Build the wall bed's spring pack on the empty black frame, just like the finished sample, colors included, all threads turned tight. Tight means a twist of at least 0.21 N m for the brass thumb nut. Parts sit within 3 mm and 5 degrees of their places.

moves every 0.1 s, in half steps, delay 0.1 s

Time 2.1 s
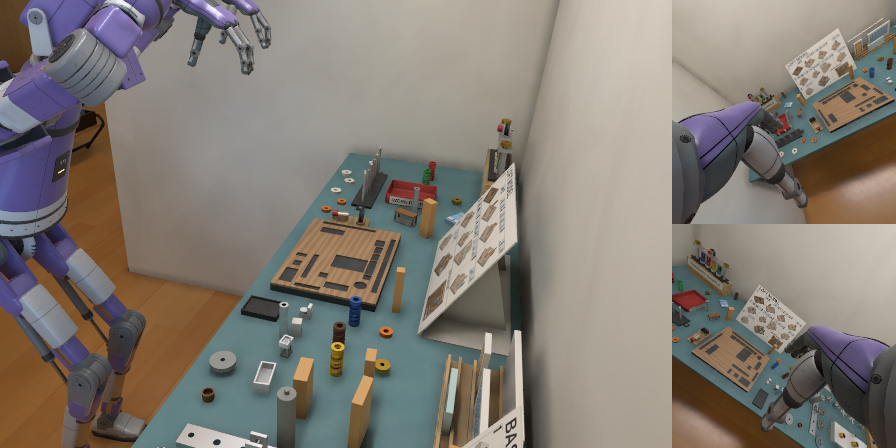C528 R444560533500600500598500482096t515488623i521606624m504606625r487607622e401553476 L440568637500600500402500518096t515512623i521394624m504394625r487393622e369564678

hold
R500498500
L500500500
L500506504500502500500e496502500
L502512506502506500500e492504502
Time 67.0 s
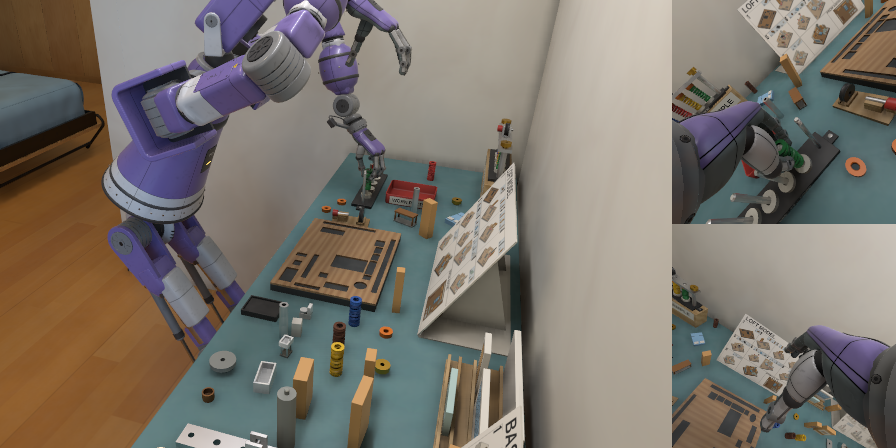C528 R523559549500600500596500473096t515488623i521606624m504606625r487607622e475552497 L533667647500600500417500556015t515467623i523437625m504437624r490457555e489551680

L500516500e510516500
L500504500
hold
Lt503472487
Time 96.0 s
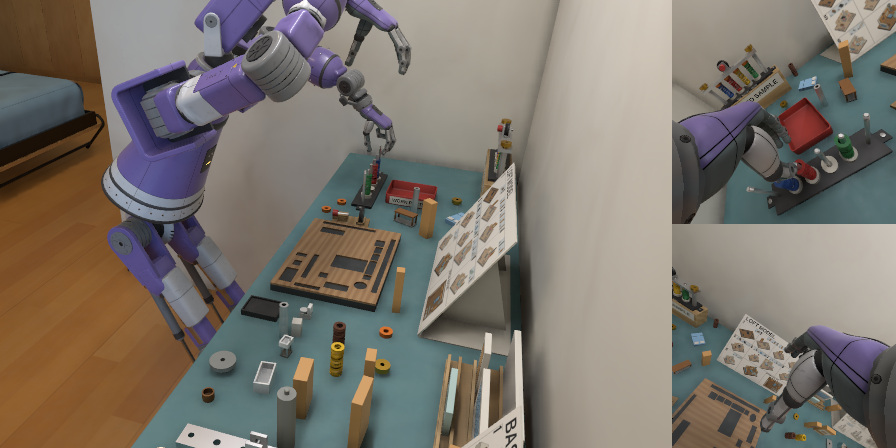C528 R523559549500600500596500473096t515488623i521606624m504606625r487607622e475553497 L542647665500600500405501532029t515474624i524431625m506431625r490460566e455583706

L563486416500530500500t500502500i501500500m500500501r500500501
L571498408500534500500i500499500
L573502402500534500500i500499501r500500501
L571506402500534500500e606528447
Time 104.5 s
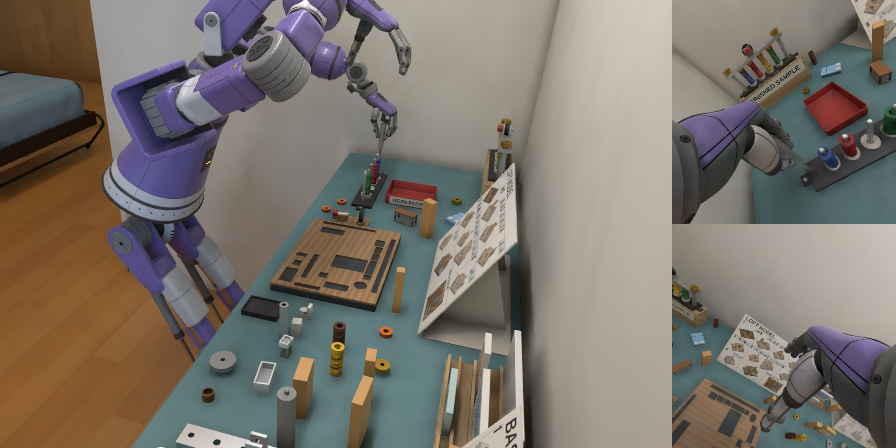C528 R523560549500600500596500473096t515488623i521606624m504606625r487607622e475553497 L545647692500600500404500527009t515466624i524442626m507443625r490457556e451582706

L500500500
L500510500
L500526500
L500546500
L500564500t503486496i498510496
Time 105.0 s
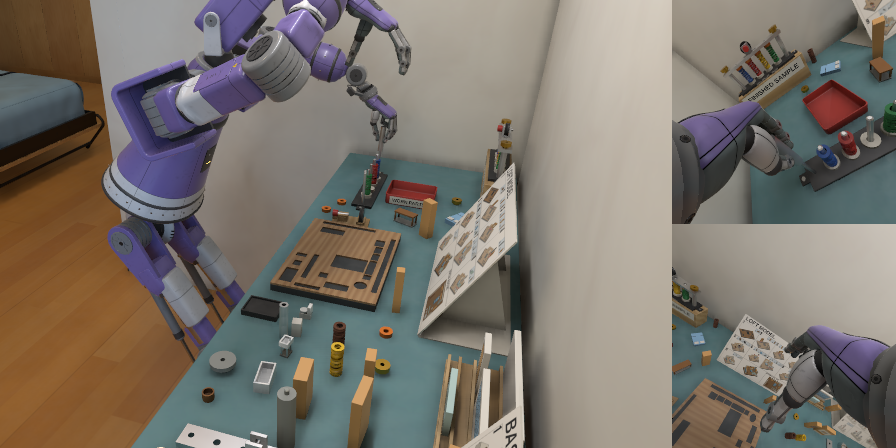C528 R523560549500600500596500473096t515488623i521606624m504606625r487607622e475553497 L545652692500600500404500527009t515466624i524442626m507443625r490457556e452582706

L500576500
L500576500
L500566500
L500550500
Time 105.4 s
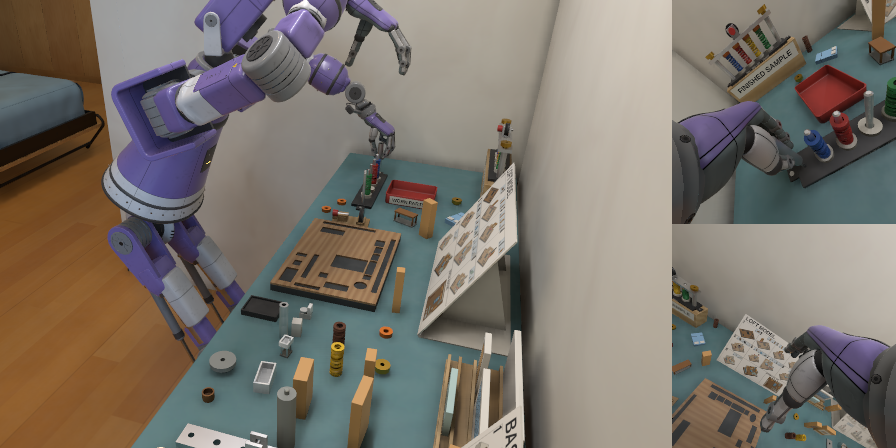C528 R523560549500600500596500473096t515488623i521606624m504606625r487607622e475553497 L545667692500600500404500527009t516466625i524443625m507443625r490457556e458584705

L500532500
L500516500
hold
hold
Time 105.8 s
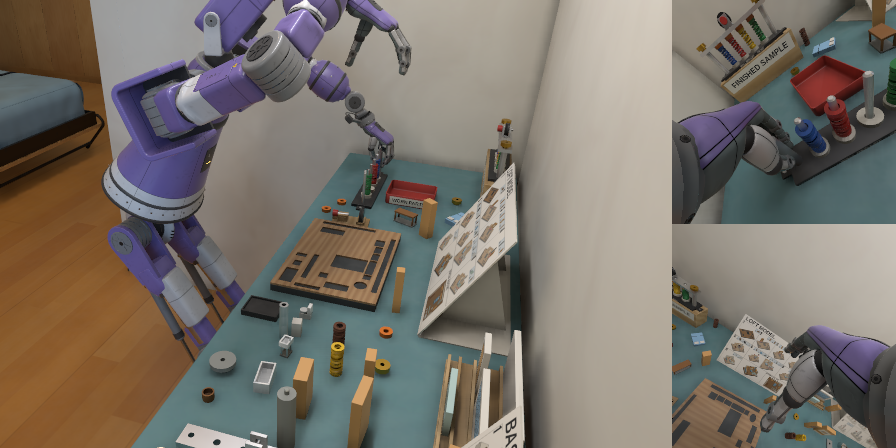C528 R523560549500600500596500473096t515488623i521606624m504606625r487607622e475553497 L545672692500600500404500527009t516466625i524443625m507443625r490457556e460585705

L500500500
hold
Lt501488497i498507498m500503499
L500500500500502500500t500496499i499502499m500501500
L500500500500504500500t500501500i500499500m500499500
Lt500501500i500499500m500499500
Lt500502500i500499500m500498500
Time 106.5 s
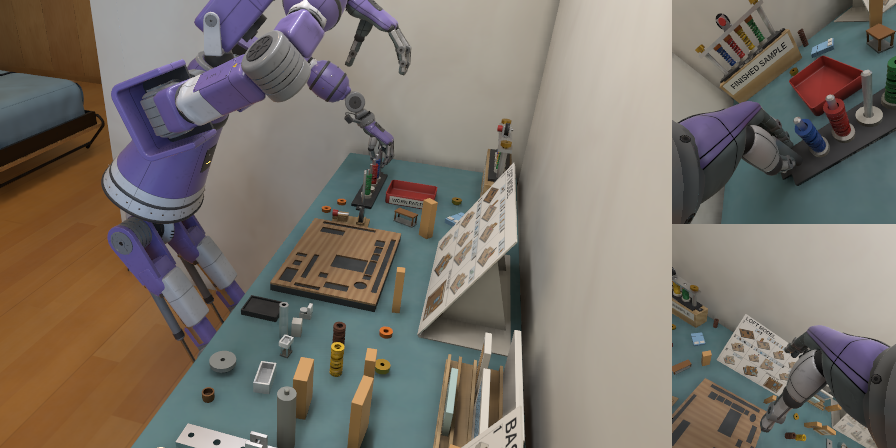C528 R523560549500600500596500473096t515488623i521606624m504606625r487607622e475553497 L545672692500600500404500529012t516468625i524441626m507442625r490457556e460586705

L500500500500498500500t500502500i500498500m500497500
Lt500505500i500494500m500493500r500501502
L500492500t500507500i500491500m500491500r500501505
L500480500t500505499i500493500r500503506
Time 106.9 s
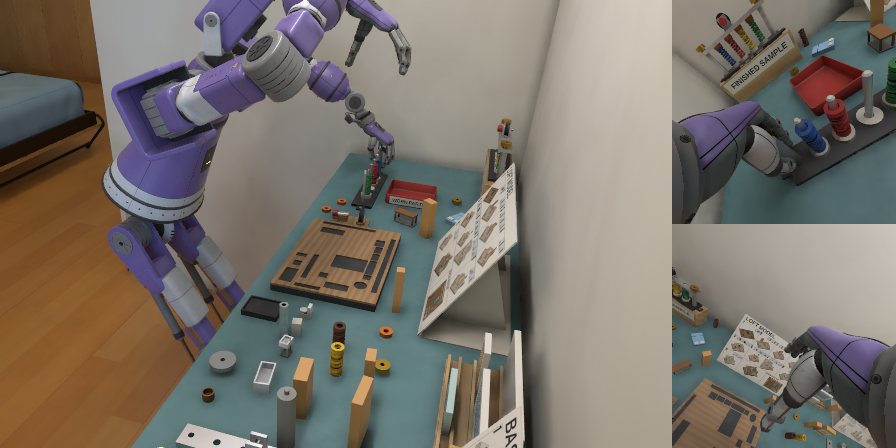C528 R523560549500600500596500473096t515488623i521606624m504606625r487607622e475553497 L545671692500600500404500528022t516473625i524435626m507436625r490458558e459585705

L500462500500498500500t500502499i500497500r500502506
L500446500r500501505e476492505
L500430498r500500504e472492505
L500420492t499502500i500498500m500498500e470492505
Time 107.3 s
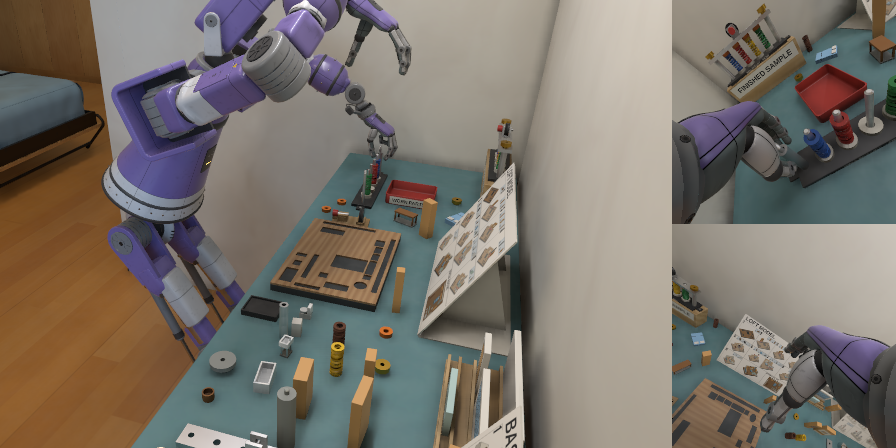C528 R523560549500600500596500473096t515488623i521606624m504606625r487607622e475553497 L545661692500600500404500527028t516474624i524432626m507432625r490460564e455584706

L497426474t499504500i500496500m500496500
L497442454i500496500
L496462426t500503500
L493476404
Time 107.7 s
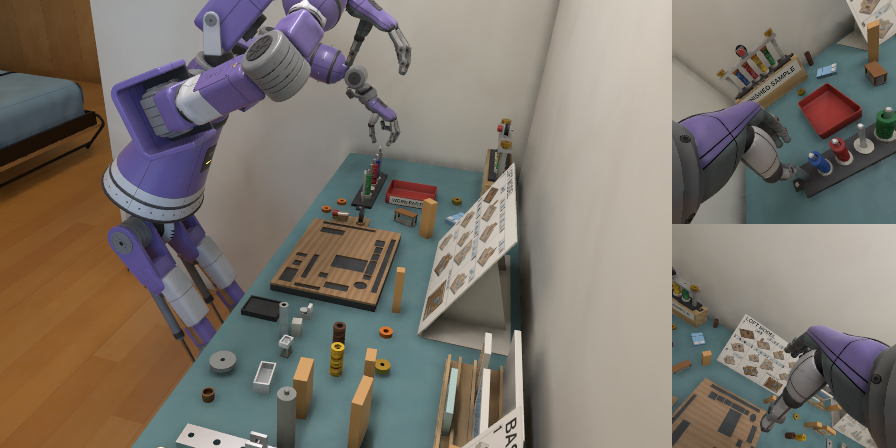C528 R523560549500600500596500473096t515488623i521606624m504606625r487607622e475552497 L545648682500600500404500527035t515478624i524428626m507428625r490460566e452582706

L492490388
L492494376
L492498374
L492498372
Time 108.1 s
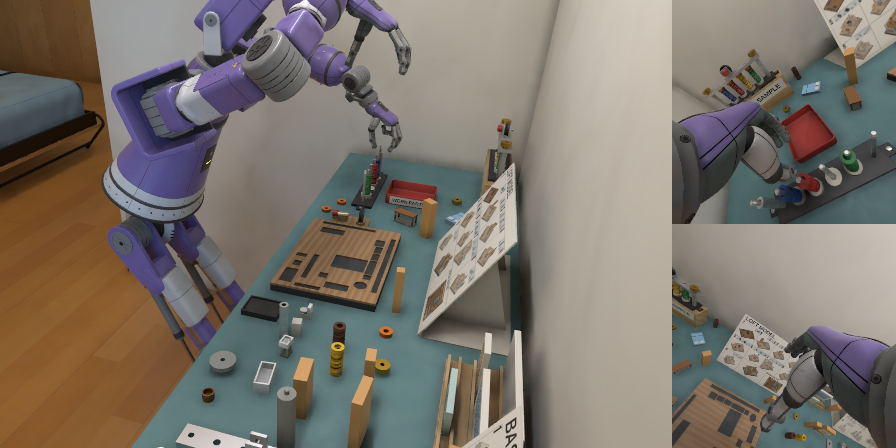C528 R523560549500600500596500473096t515488623i521606624m504606625r487607622e475552497 L543646658500600500404500527036t515479624i524428626m507428625r490460566e459583705

L490498374
L490500376
L492506384
L493512392
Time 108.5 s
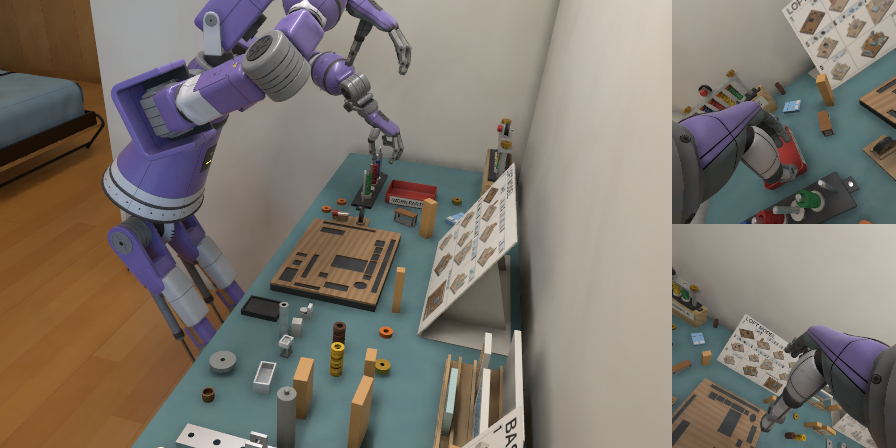C528 R523560549500600500596500473096t515488623i521606624m504606625r487607622e475552497 L542647629500600500404500527036t515479624i524428626m507428625r490460566e474589700

L493528416
L496542440e551526466
L497552468e531518477
L498550486500502500500
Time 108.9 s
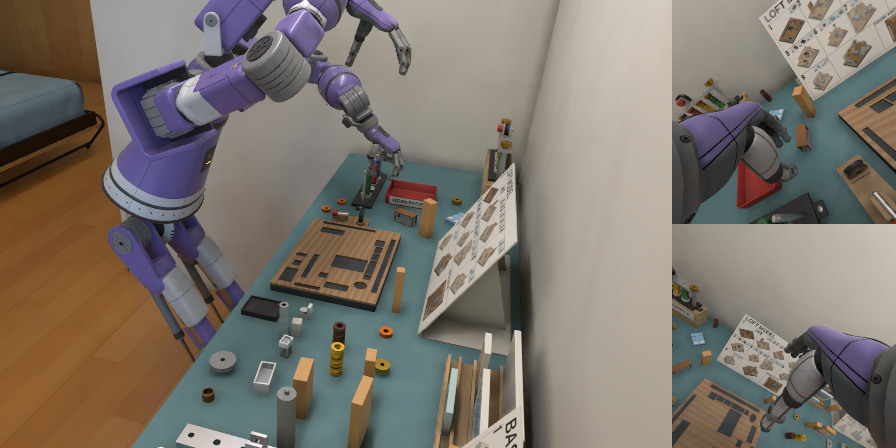C528 R523560548500600500596500473096t515488623i521606624m504606625r487607622e475553497 L541656618500600500404500527036t515479624i524428626m507428625r490460566e485595693

L498542496
L500528500
L500514502
hold
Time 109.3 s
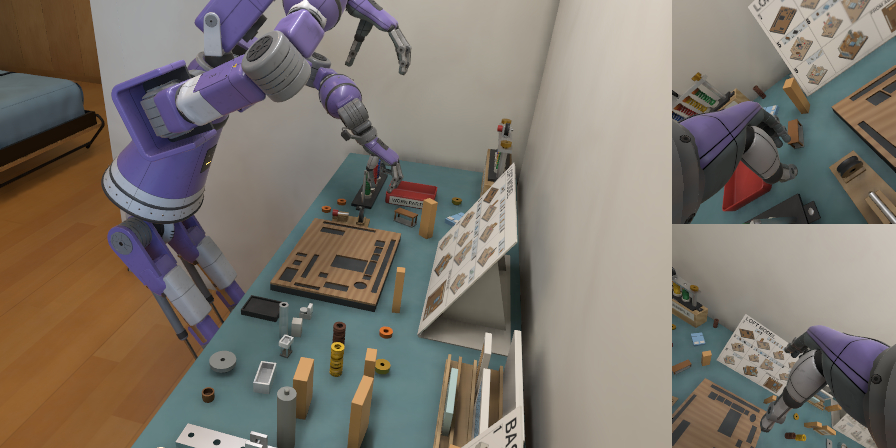C528 R523560549500600500596500473096t515488623i521606624m504606625r487607622e475553497 L541661618500600500404500528036t515479624i524428626m507428625r490460566e486597692

L500500500
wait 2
B499497500
B499493500
B498488500
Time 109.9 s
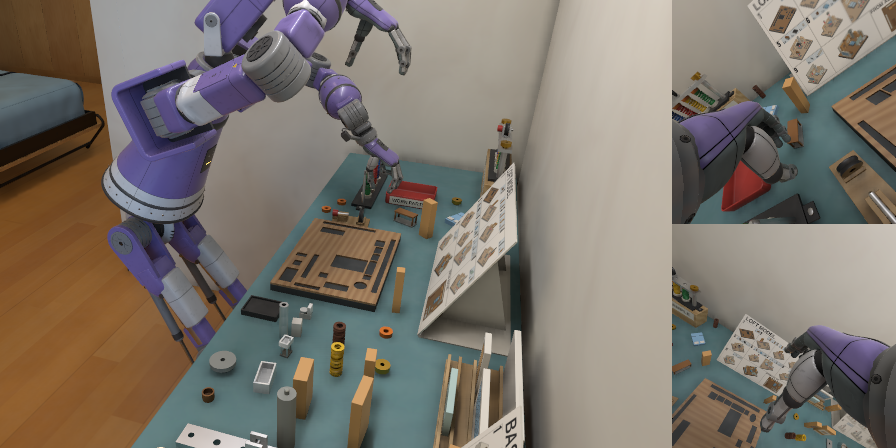C528 R523560548500600500596500473096t515488623i521606624m504606625r487607622e475553496 L541661618500600500404500527036t515479624i524428626m507428625r490460566e486597691

B497483500
B496478500
B496474501
B495470501
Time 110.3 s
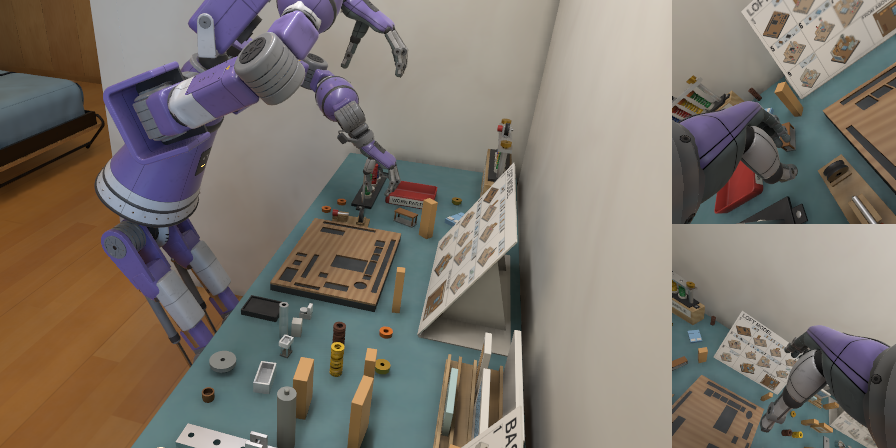C528 R520560541500600500596500473096t515488623i521606624m504606625r487607622e471553488 L537661611500600500404500527036t515479624i524428626m507428625r490460566e482597684

B495467501
B495465500
B494463500
B493462500
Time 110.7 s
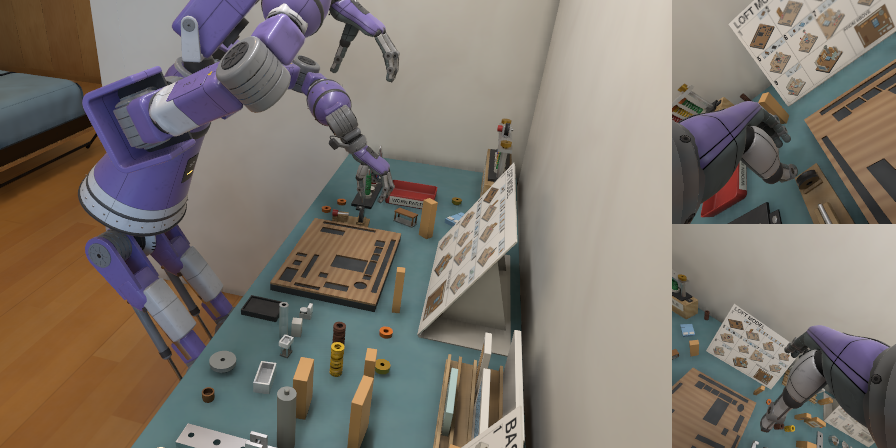C528 R514560528500600500596500473096t515488623i521606624m504606625r487607622e465553475 L532661598500600500404500527036t515479624i524428626m507428625r490460566e476597670

B494462501
B494462501
B494462500
B494465500
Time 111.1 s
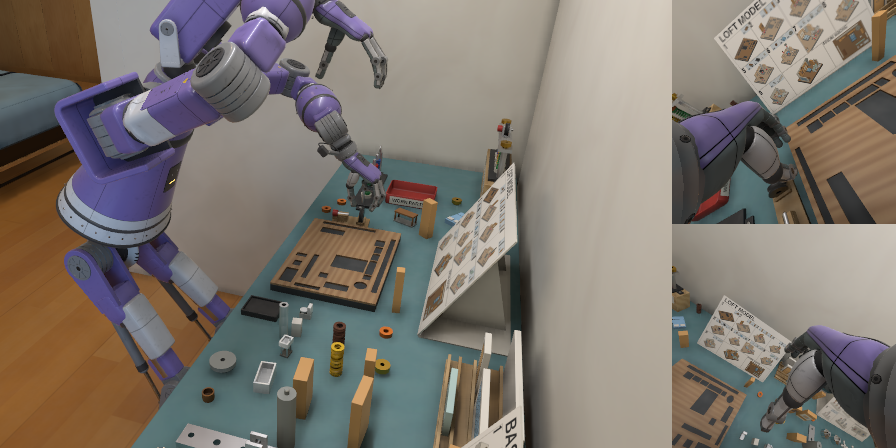C528 R506560512500600500596500473096t515488623i521606624m504606625r487607622e458553460 L524661581500600500404500527036t515479624i524428626m507428625r490460566e468597656

B495467500
B495470501
B496474501
B496478500
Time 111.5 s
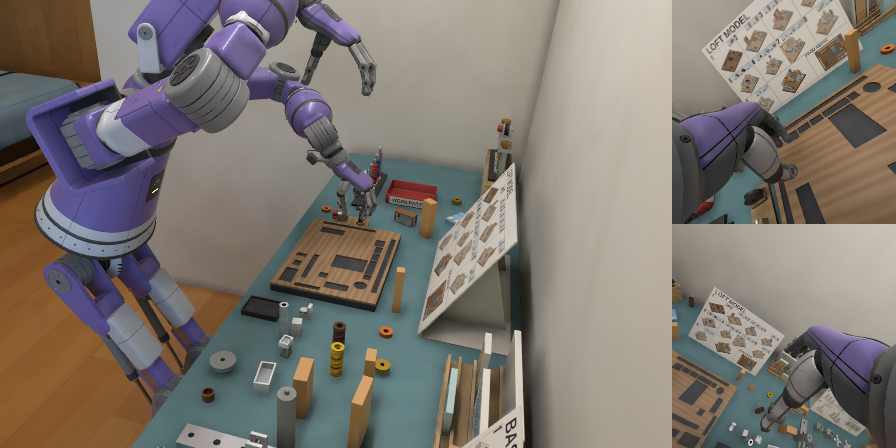C528 R501560501500600500596500473096t515488623i521606624m504606625r487607622e453553448 L519661571500600500404500527036t515479624i524428626m507428625r490460566e463597644

B497482500
B498487500
B499492500
hold
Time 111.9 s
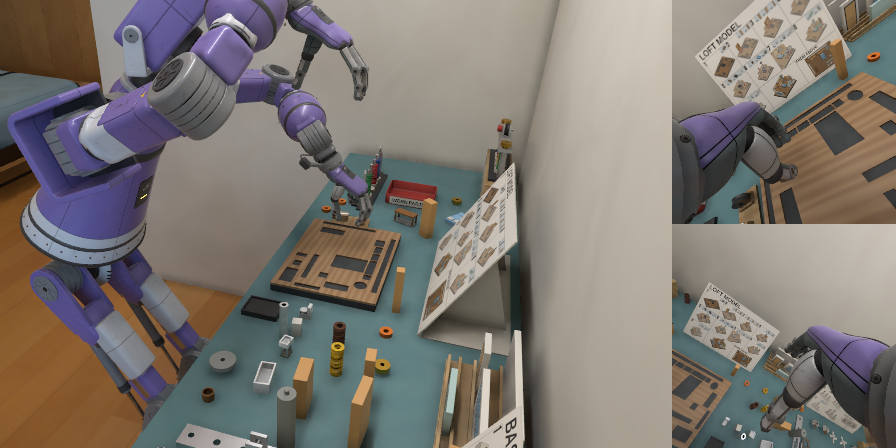C528 R498560495500600500596500473096t515488623i521606624m504606625r487607622e450553443 L516660564500600500404500527036t515479624i524428626m507428625r490460566e460597638

hold
hold
hold
hold
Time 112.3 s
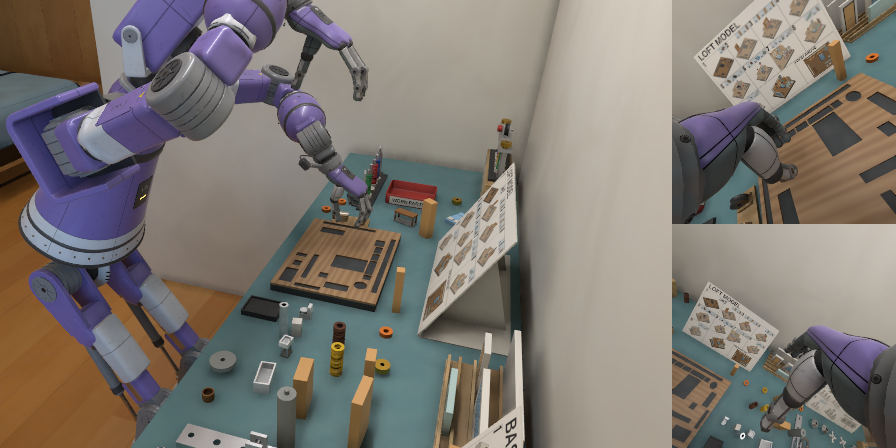C528 R498560495500600500596500473096t515488623i521606624m504606625r487607622e450553443 L516661564500600500404500527036t515479624i524428626m507428625r490460566e460597638

hold
hold
L500500498
L500500486
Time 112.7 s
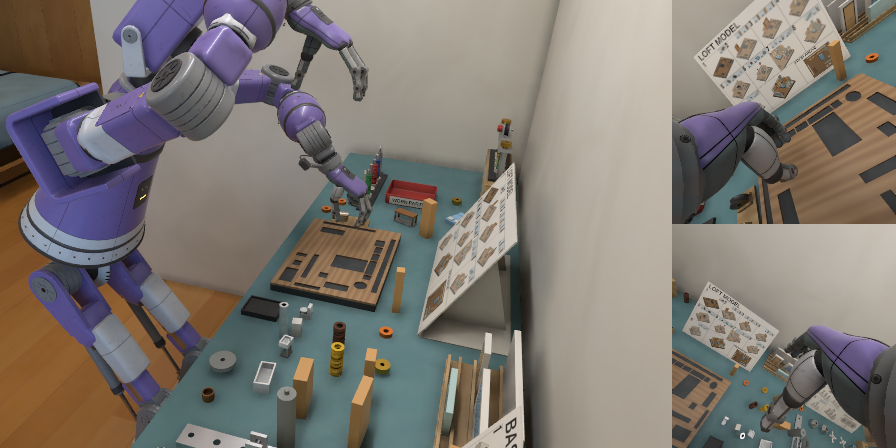C528 R498560495500600500596500473096t515488623i521606624m504606625r487607622e450553443 L516661564500600500404500527036t515479624i524428626m507428625r490460566e460597638

L497498470500502500500
L496496444500504500500
L495496418500506500500
L495496392500508500500
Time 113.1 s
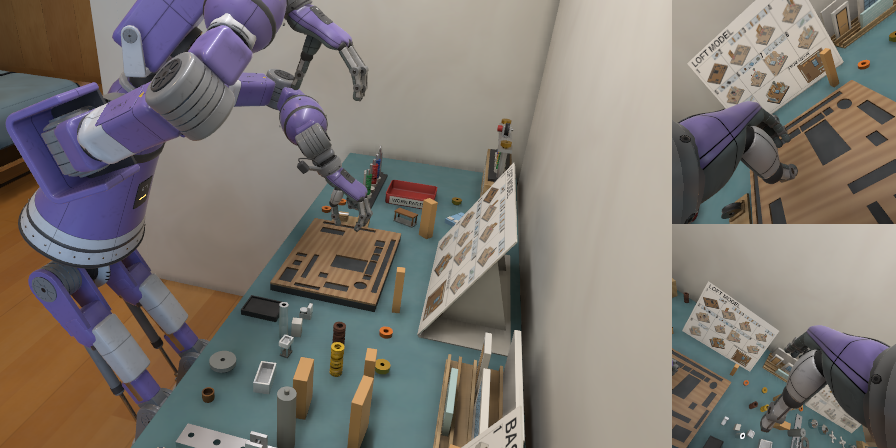C528 R498560495500600500596500473096t515488623i521606624m504606625r487607622e450553443 L515660550500600500405500530036t515479624i524428626m507428625r490460566e468601632

L492494374500510500500e577530408
L490492368500510500500e575524394
L490492366500510500500e567522388
L492494368500508500500e556520380
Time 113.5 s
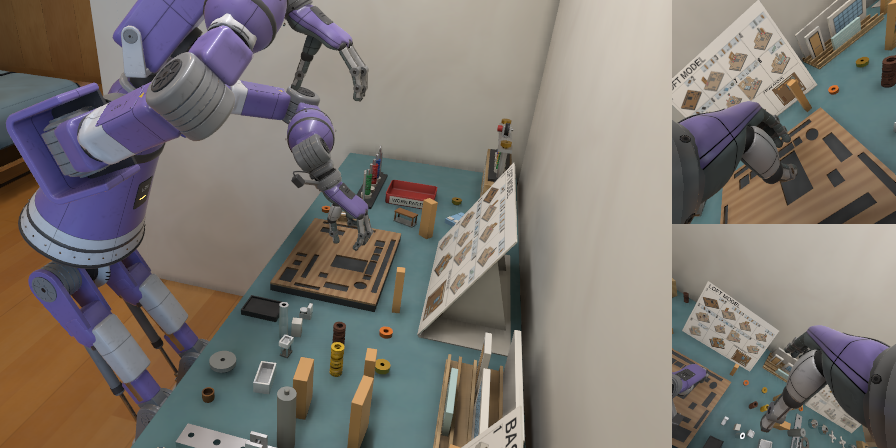C528 R498559495500600500596500473096t515488623i521606624m504606625r487607622e450552443 L514659526500600500407500536036t515479624i524428626m507428625r490460566e483606611

L490494366500508498500e546516376
L490492368500510498500e534512377
L490492366500510500500e524508375
L492494366500510500500e514504375
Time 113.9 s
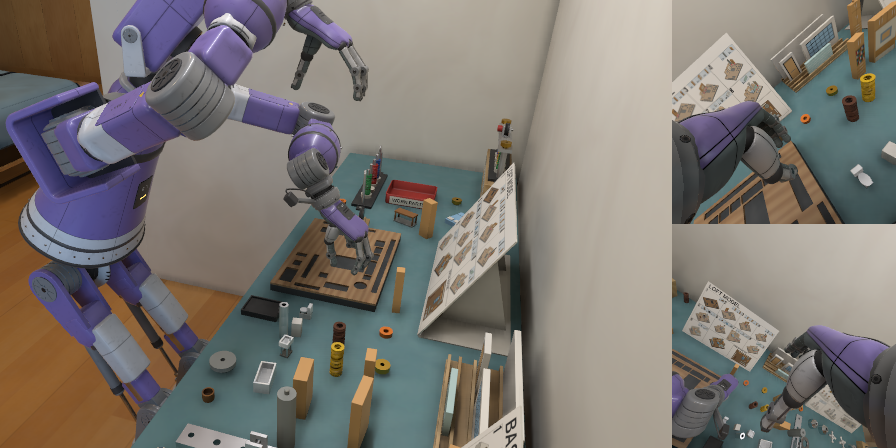C528 R498560495500600500596500473096t515488623i521606624m504606625r487607622e450553443 L512657499499600501409499542036t515479624i524428626m507428625r490460566e491609585

L492492366498510498500e504498376
L490494368498510498500e494496378
L492492370498508498500e484494380
L492494384498508498500e479492393
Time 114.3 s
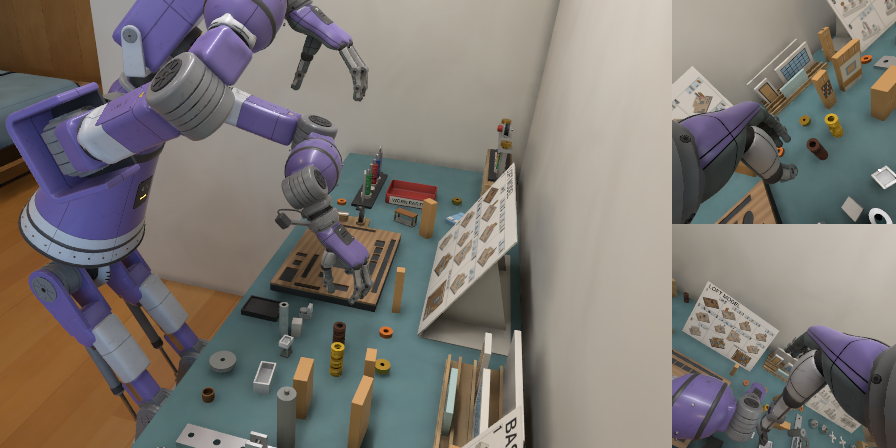C528 R498560495500600500596500473096t515488623i521606624m504606625r487607622e450552443 L510656471500600501412499548036t515479624i524428626m507428625r490460566e491608559

L493494402498508500500
L496496432
L501496458498502498500
L501500482
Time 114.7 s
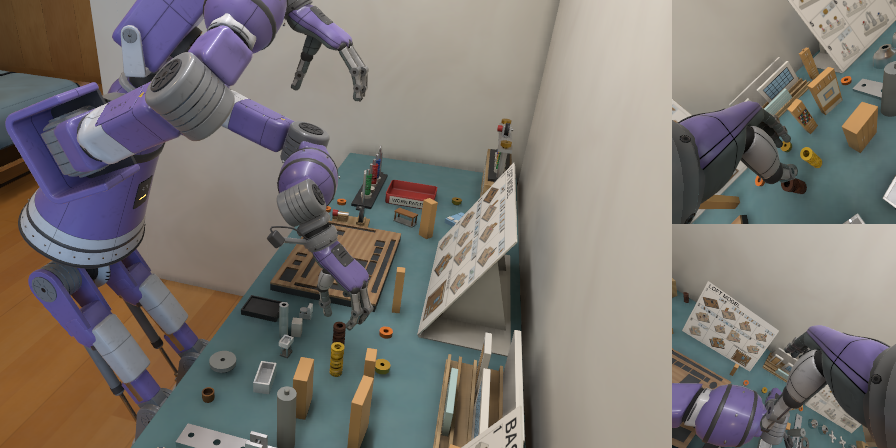C528 R498560495500600500596500473096t515488623i521606624m504606625r487607622e450553443 L509655455499600501414499551036t515479624i524428626m507428625r490460566e486607544

hold
hold
L502500500
hold
hold
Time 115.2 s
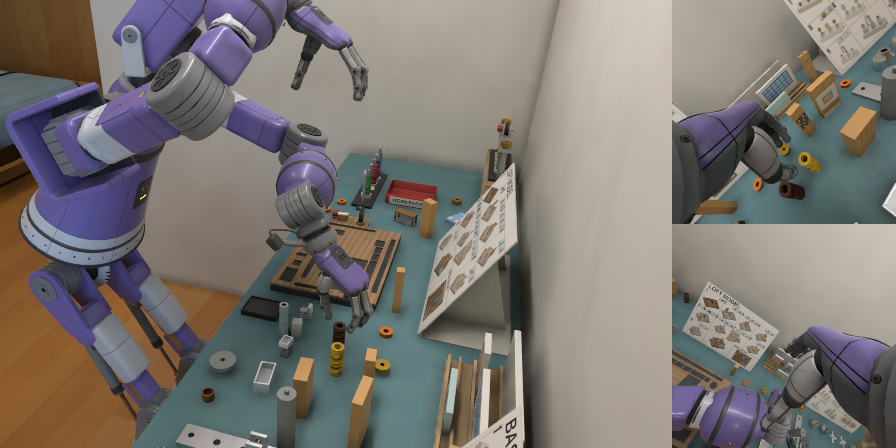C528 R498560495500600500596500473096t515488623i521606624m504606625r487607622e450553443 L509655454500600500414500551036t515479624i524428626m507428625r490460566e486607543

hold
L498510498
L498520494
L496536490
L496546488
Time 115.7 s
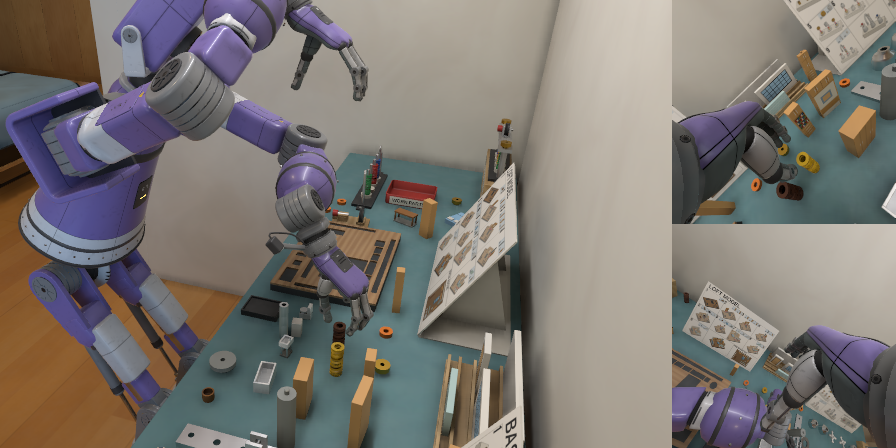C528 R498560495500600500596500473096t515488623i521606624m504606625r487607622e450553443 L509658454500600500414500551036t515479624i524428626m507428625r490460566e485609542

L498550490
L500548496
L500544498e494514496
L498538500e494512498
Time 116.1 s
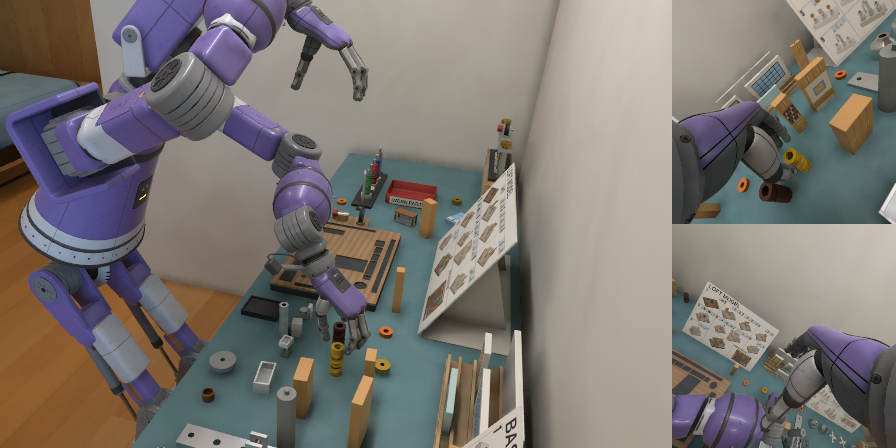C528 R498560495500600500596500473096t515488623i521606624m504606625r487607622e450553443 L509668452500600500414500551036t515479624i524428626m507428625r490460566e482613540

L500528500
L500516500
L500510502
hold
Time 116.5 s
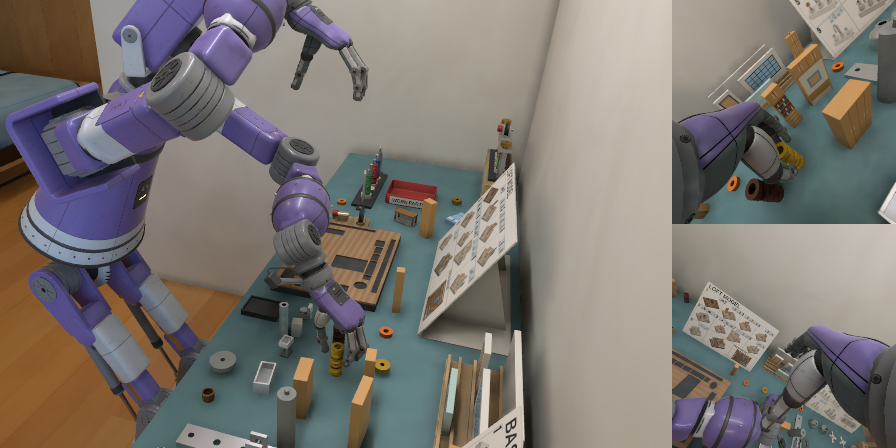C528 R498560495500600500596500473096t515488623i521606624m504606625r487607622e450553443 L509673452500600500414500551036t515479624i524428626m507428625r490460566e481615540

L500500500
hold
Lt500497500i500504500m500503500
L500500500500502500500t500492500i500509500m500509500
L500500500500504500500t500493500i500506500m500506500
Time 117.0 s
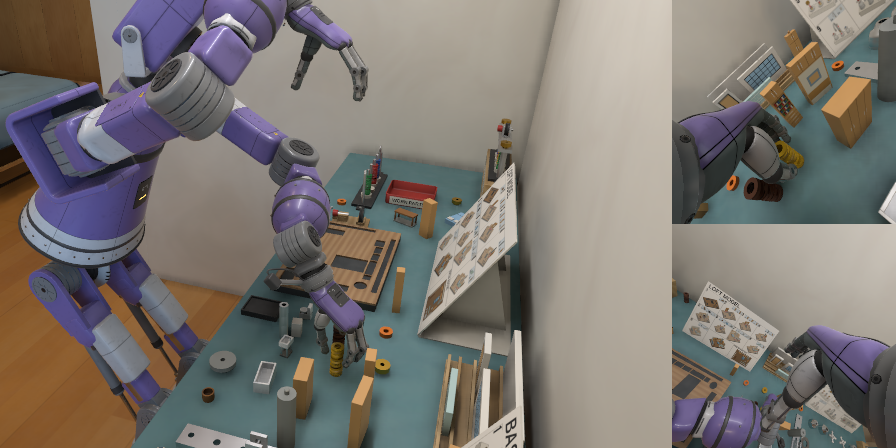C528 R498560495500600500596500473096t515488623i521606624m504606625r487607622e450553443 L508674452500600500414500551030t515476624i524432626m507431625r490460566e481615540

L500500500500502500500t501489498i499506498m499505498r500500499
L500500500500498500500t500500501i500503500m500502500r500500501
Lt500501500i500503500m500503500
Lt501486496i499509498m500508498r500500499
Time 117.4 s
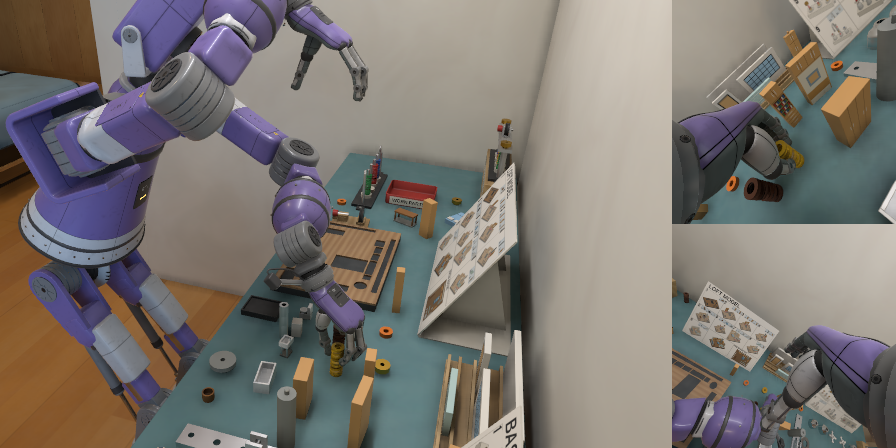C528 R498560495500600500596500473096t515488623i521606624m504606625r487607622e450553443 L509674452500600500414500551021t515472624i524436626m506436625r490460566e481615540

Lt503469487i497515494m499514493r500500497
Lt505461481i497519492m499517491
Li497519492r500500497
Lt505463482i497522491m499518491r500500497
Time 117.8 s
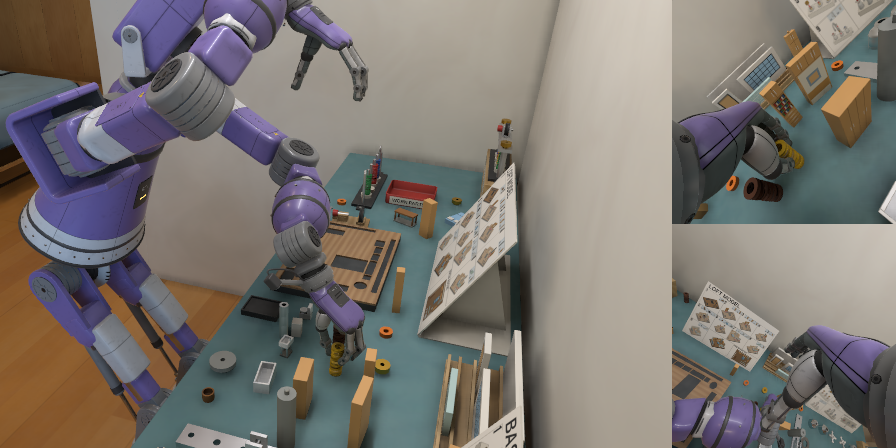C528 R498560495500600500596500473096t515488623i521606624m504606625r487607622e450553443 L509674452500600500414500551015t515468623i525438625m506438624r490460562e481615540

L500498500t505464483
L500490500t504467484i495519492r500500497
L500478500t503471487i494515494m500517492
L500458500t503475490i495513495m501514494r500499497
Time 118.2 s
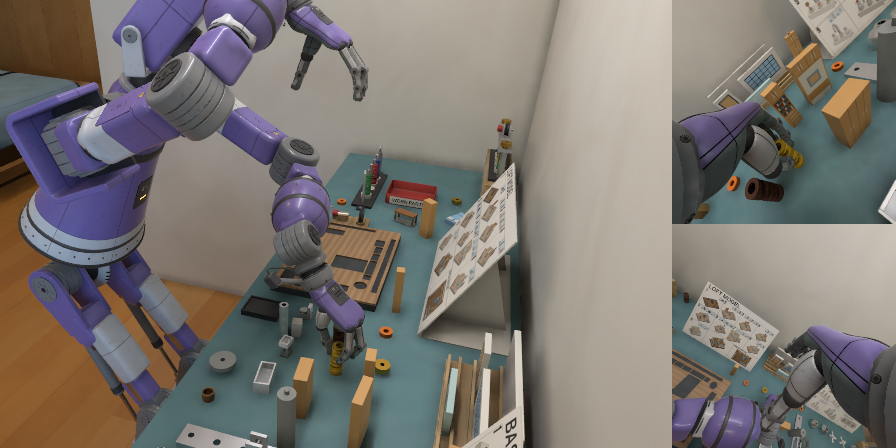C528 R498560495500600500596500473096t515488623i521606624m504606625r487607622e450553443 L508672452500600500414500551013t515467623i524439625m504438625r490460559e482614540

L502442502t502477491i497512495m501512494
L502432512t502479492r500499498
L503430528t502481493i497512496m501511495r500499498e527464529
L508442556500498500500t501481493m501512494e534470553
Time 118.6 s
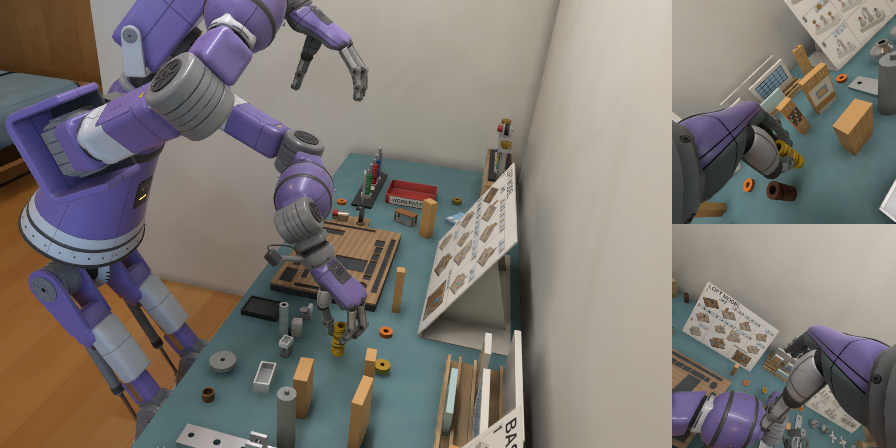C528 R498560495500600500596500473096t515488623i521606624m504606625r487607622e450553443 L509657456501600500414501551014t516467623i524439625m505438625r490458556e486609544

L513458580500496502500t502478492i497513496m501513494r500499499e534482575
L517474606500496502500t501478492i497513495r500499499e531492599
L520484623502496500500e526496617
L520490629502496500500e516498624
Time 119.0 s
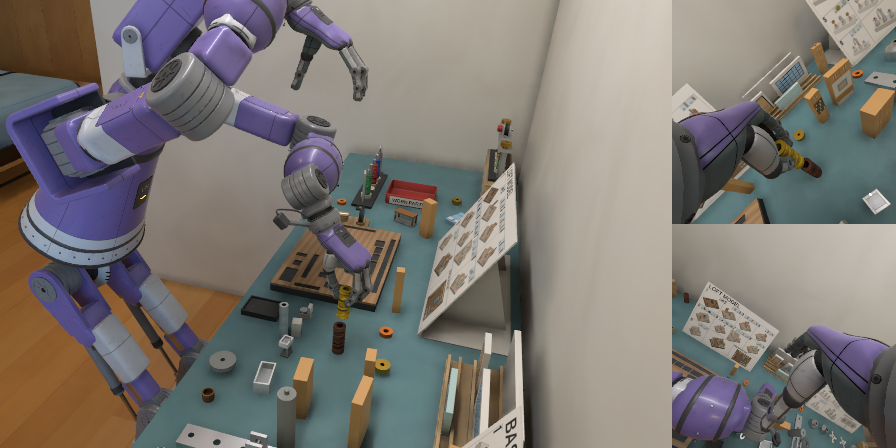C528 R498560495500600500596500473096t515488623i521606624m504606625r487607622e450553443 L512652475501600500413501549014t515468623i524439625m505438625r490457555e492606564

L520492633500494502500e506496628
L520490631500494502500e496490628
L518492631502496502500e486488625
L518492631502496502500e476486623
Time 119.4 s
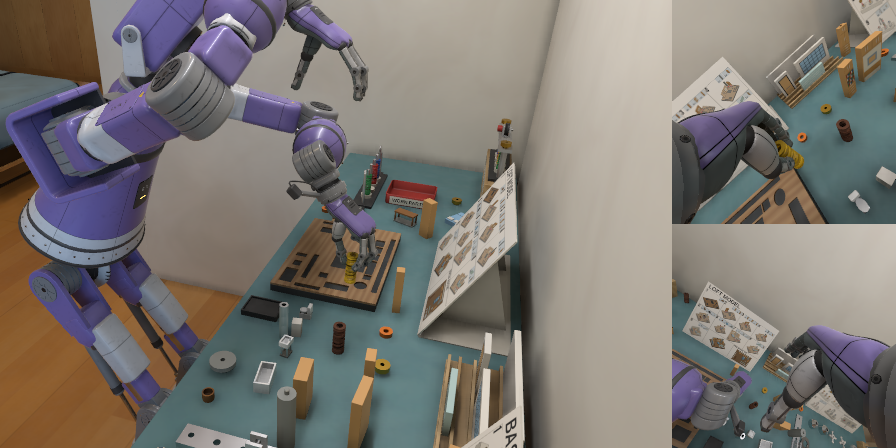C528 R498560495500600500596500473096t515488623i521606624m504606625r487607622e450553443 L516649506501600500411501546014t515468623i524440625m505438625r490457555e491605590

L520492633502494502500e464486627
L520492633e454480622
L520492631500496500500e444476616
L520490631500494500500e435474608
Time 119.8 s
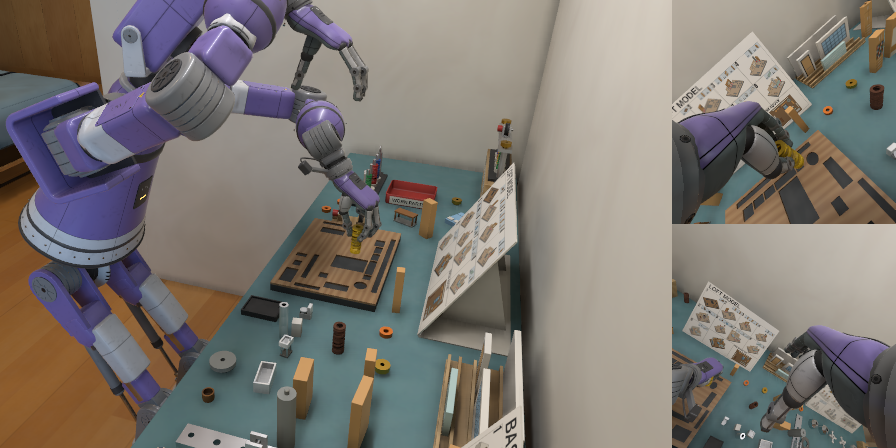C528 R498560495500600500596500473096t515488623i521606624m504606625r487607622e450553443 L520648534501600499410501543014t515468623i524440625m505438625r490457555e482601616

L518490633e427472600
L518490629500496502500e425470586
L520490629500494500500e420470579
L520488631500494500500e418470569
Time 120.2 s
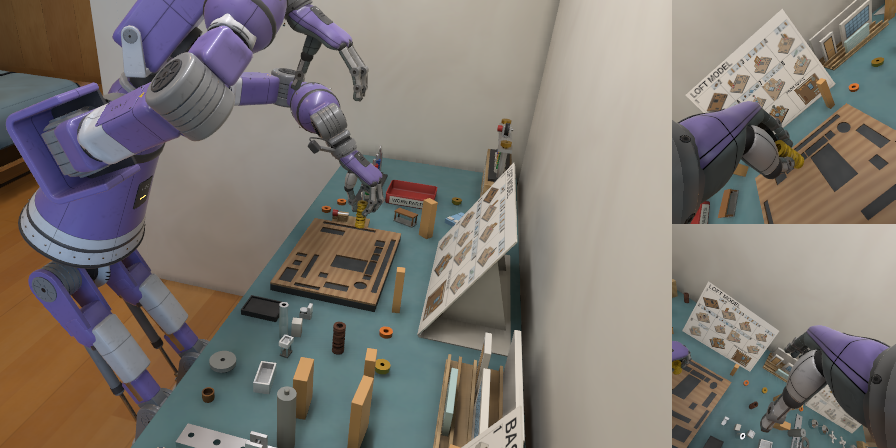C528 R498560495500600500596500473096t515488623i521606624m504606625r487607622e450553443 L523646558500600500408500540014t515468623i524440625m505438625r490457555e465595635

L520488629502496500500e420472559
L520490629502496500500t501479492
L520490629500494500500
L520490631500494502500
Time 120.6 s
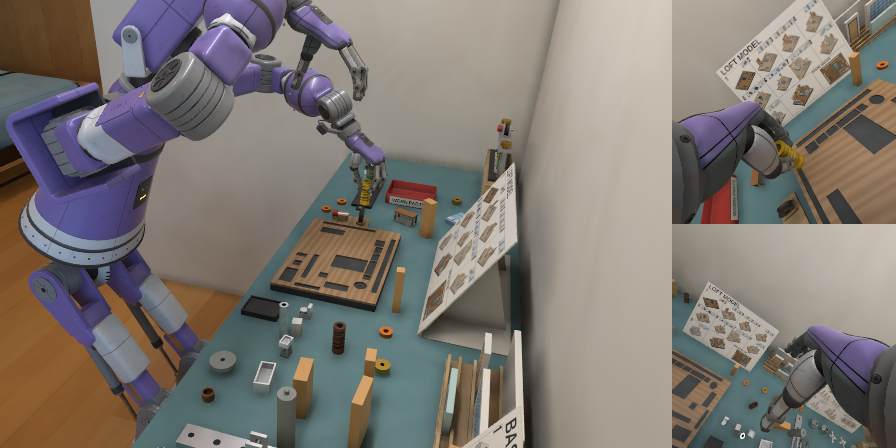C528 R498560495500600500596500473096t515488623i521606624m504606625r487607622e450553443 L527644586500600500407500536014t514468623i524440625m505438625r490457555e449589645

L520490629500496500500
L518490629500496500500
L518490633502494500500
L520490627502494500500
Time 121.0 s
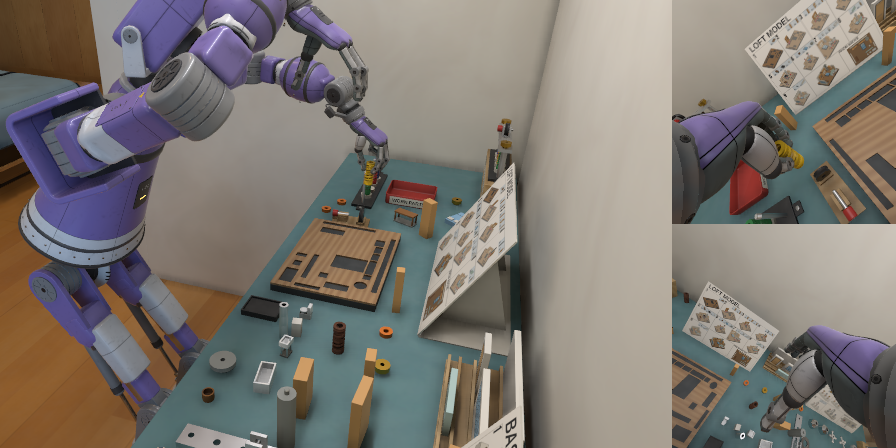C528 R498560495500600500596500473096t515488623i521606624m504606625r487607622e450553443 L531641613500600500406500533014t514468623i524440625m505438625r490457555e439585649

L520490627
L520490633500496500500
L518492631500496500500
L518494625502496500500
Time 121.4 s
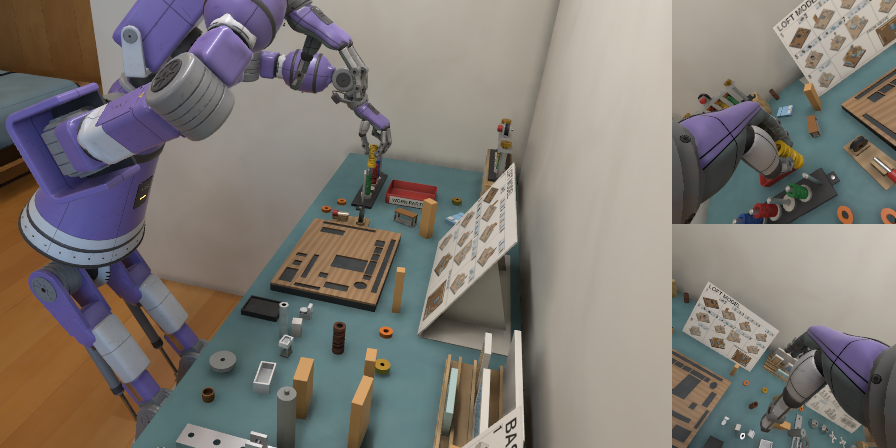C528 R498560495500600500596500473096t515488623i521606624m504606625r487607622e450553443 L535639644500600499405500530014t514468623i524440625m505438625r490457555e439585649

L518498614502496500500
L515506594502496498500
L510514570
L505516540502498500500
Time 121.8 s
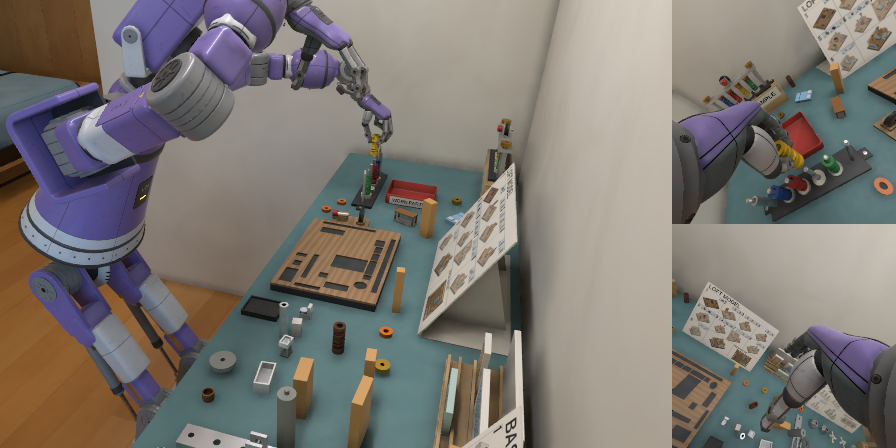C528 R498560495500600500596500473096t515488623i521606624m504606625r487607622e450553443 L537641661500600499404501528014t514468623i524440625m505438625r490457555e445587647

L503514518
L502508506
L500504502
hold
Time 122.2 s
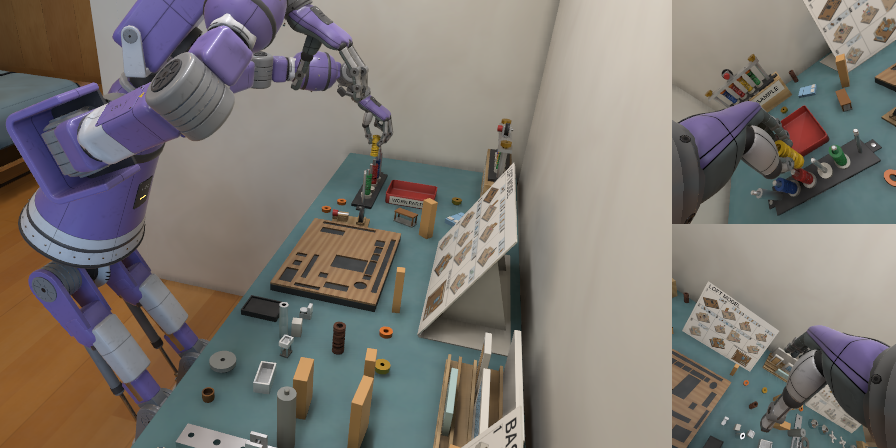C528 R498560495500600500596500473096t515488623i521606624m504606625r487607622e450553443 L538643663500600500404500528014t514468623i524440625m505438625r490457555e447588646

hold
Lt502478492m501514493
hold
hold
